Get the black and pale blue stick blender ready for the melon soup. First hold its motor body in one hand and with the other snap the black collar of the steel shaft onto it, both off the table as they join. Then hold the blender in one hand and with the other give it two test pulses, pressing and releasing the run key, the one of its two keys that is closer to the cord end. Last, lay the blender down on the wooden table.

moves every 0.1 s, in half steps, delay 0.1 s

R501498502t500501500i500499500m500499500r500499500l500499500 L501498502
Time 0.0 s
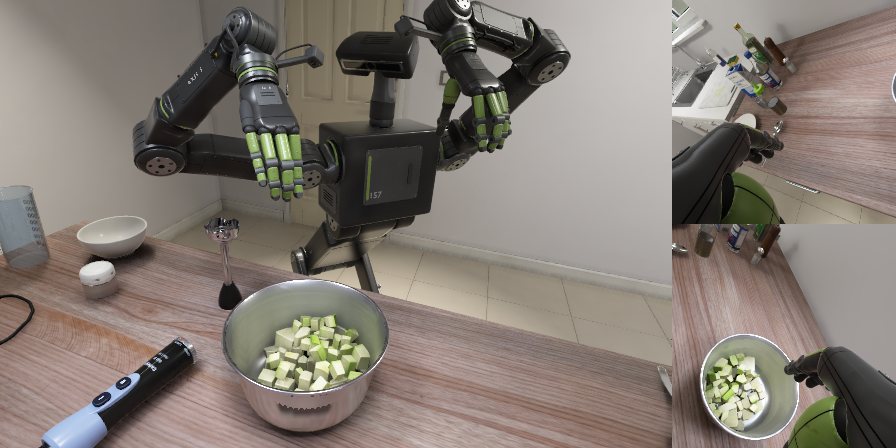C526 R481547388501600499541499409096t515488623i521606624m504606625r487607622l472604602e416548429 L554536416499600500459500591096t515512623i521394624m504394625r487393622l472396602e612504475

R493504508500498500500t500512501i500488501m500488500r500488500l500491505
R479516516500492500500t500511501i500493501l500492504
R460528527500486500500i500494501m500490500r500490500
R443540537500480500500t500501500i500499500m500501500r500497500l501497501
R432548546501478502500t500507501i500494500m500499500
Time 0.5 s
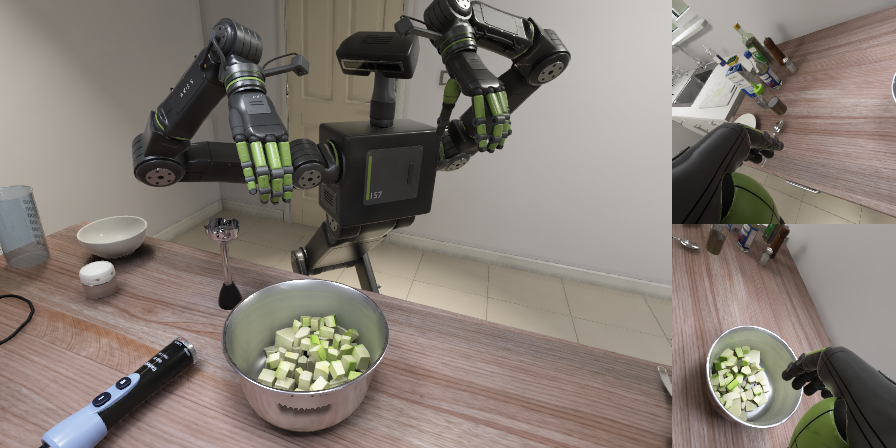C526 R472553393501600499549499413081t515499624i521596626m504595625r488594622l473593608e411559434 L554536416499600500459500591096t515512623i521394624m504394625r487393622l472396602e611504475

R430550547501476502500t500501500i500497500m500499500e473588550
R431552549501476502500t500507501i500500501m500497500l499503499e477586561
R432550546501478502500t500498500i500501500e481576571
R442540540501480502500e487556565
R455530530503484501500i500499499e491538556
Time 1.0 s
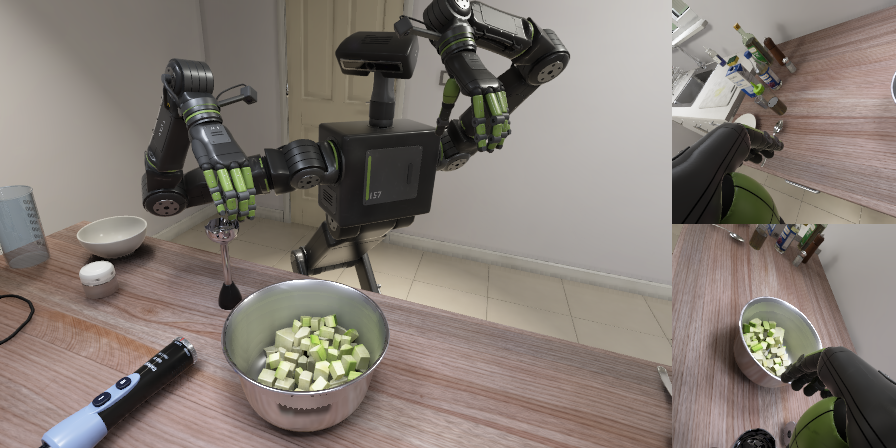C526 R454567405500600499566499425076t515502625i521593626m504593625r488594622l472595607e406580450 L554536416499600500459500591096t515512623i521394624m504394625r487393622l472396602e611504475

R475518517e494520538
R492506507e499506514
R501500502501498502500
L504500500
R502498499500500500500
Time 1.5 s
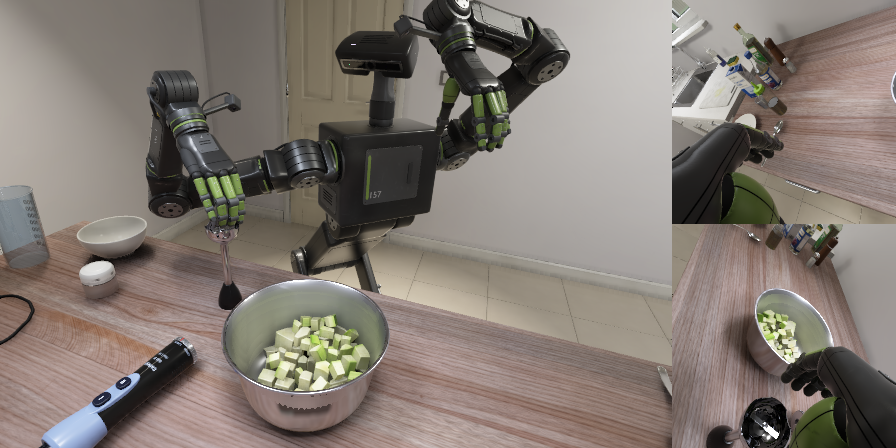C526 R450569407500600500570500428077t515501625i521593625m504593625r488594622l472595607e405582454 L554536416500600500459500591096t515512623i521394624m504394625r487393622l472396602e612504475

hold
hold
hold
R505496501
hold
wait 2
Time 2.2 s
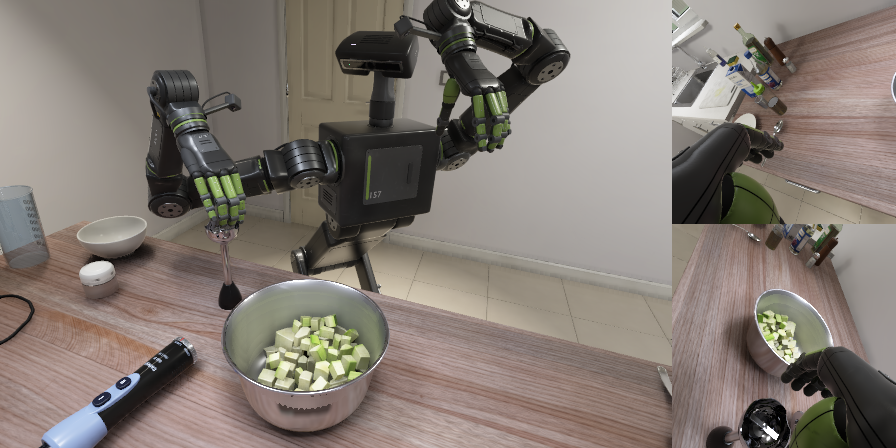C526 R450569407500600500570500428077t515501625i521593625m504593625r488594622l472595607e405582454 L554536416500600500459500591096t515512623i521394624m504394625r487393622l472396602e612504475

R510510506e497504515
R515526510e495508535
R513538511e495510549
R509542508e496516553
R505546504
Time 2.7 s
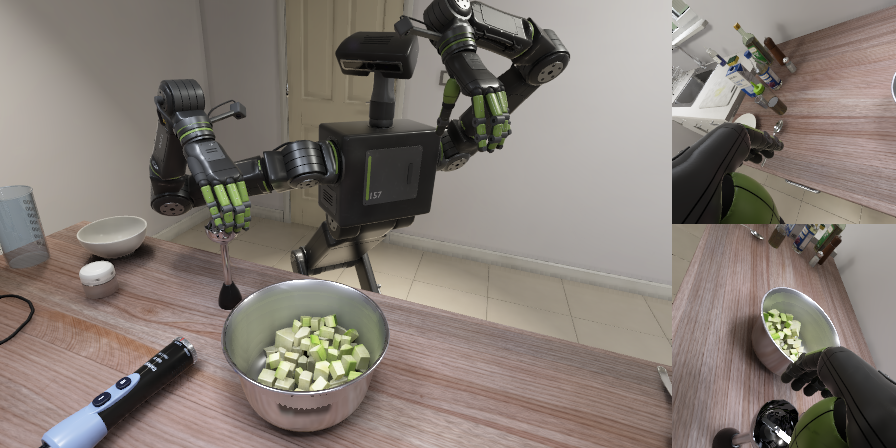C526 R453575408500600500570500428077t515501625i521593625m504593625r488594622l472595607e405584463 L554536416500600500459500591096t515512623i521394624m504394625r487393622l472396602e612504475

R503546501
R503546501
R503544501
R501540502
R501534502
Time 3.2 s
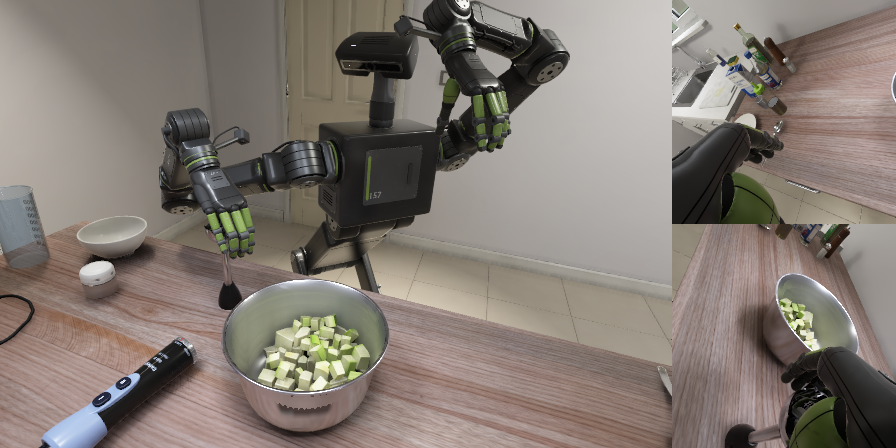C526 R453588409500600500570500428077t515501625i521593625m504593625r488594622l472595607e406589472 L554536416500600500459500591096t515512623i521394624m504394625r487393622l472396602e611505475

R503520501e505516513
hold
hold
R502498499
Rt500499499
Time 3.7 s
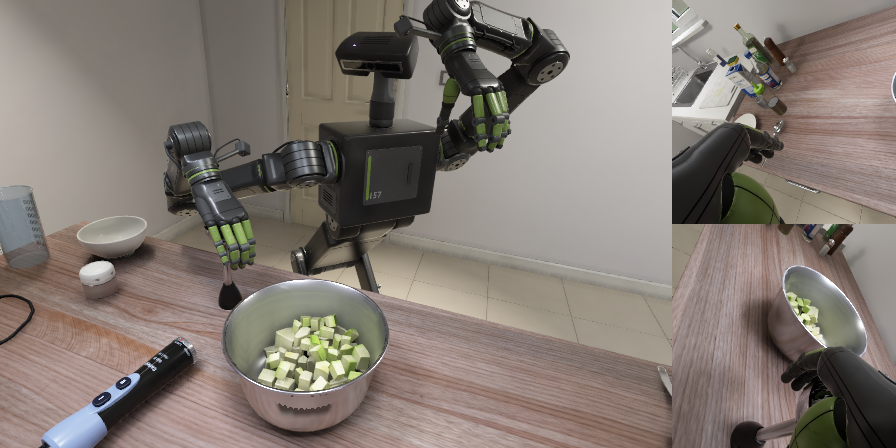C526 R453592409500600500569500428078t515500624i521593625m504593625r488594622l472595607e406591474 L554536416500600500459500591096t515512623i521394624m504394625r487393622l472396602e611504475

hold
Rt500504500i500494500m500495500r500495500l500496502
Rt500506500
Rt500507500i500495500m500495500
Rt500505500i500495500m500495500r500495500l500493501
Rt500505500i500495500m500495500r500495500
Rt500505500i500495500m500495500r500495500l500494500
